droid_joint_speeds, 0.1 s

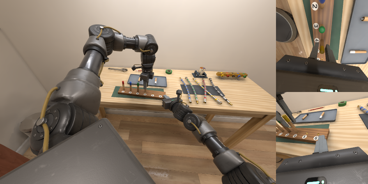R joints 60 -21 -80 49 -10 -14 -122, 593 354 33, 45 83 -33, 88 -47 0, 0. L joints 115 53 -124 86 -77 16 57, 531 485 79, 0 0 -100, 90 44 0, 23. Torso joints 649. Camera 103 64 534, 49 58 -65, 76 -64 0

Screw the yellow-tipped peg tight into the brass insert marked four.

[0.00, 0.00, 0.00, -0.01, 0.00, 0.01, 0.00, 1.00, -0.04, 0.01, 0.06, -0.06, -0.05, 0.03, 2.01, 0.79, 0.000]
